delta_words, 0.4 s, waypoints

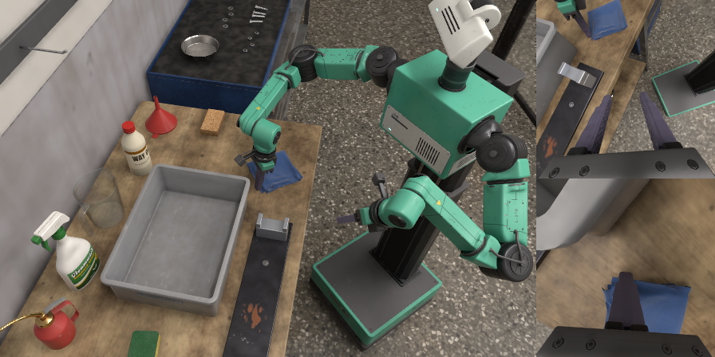R -15 1101 872, -11 99 -5, -43 0 90, 0. L 232 954 650, -32 83 46, 93 18 32, 46. Camera 1116, 1 77 63, 100 -2 0

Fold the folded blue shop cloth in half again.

R right 2 up 19 near 1 ccw 11 open 15 L right 0
